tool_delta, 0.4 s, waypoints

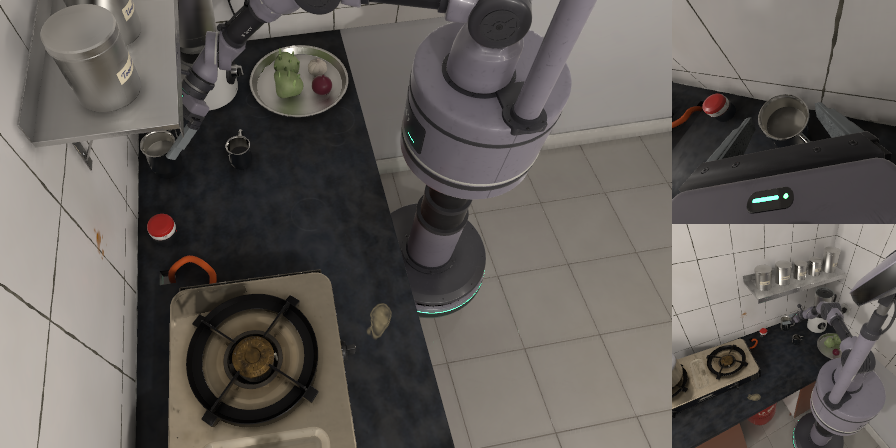R -424 999 816, -61 63 -48, -62 0 79, 104. Camera 1104, 0 87 50, 100 0 0

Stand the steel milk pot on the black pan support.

R496501525499501500500
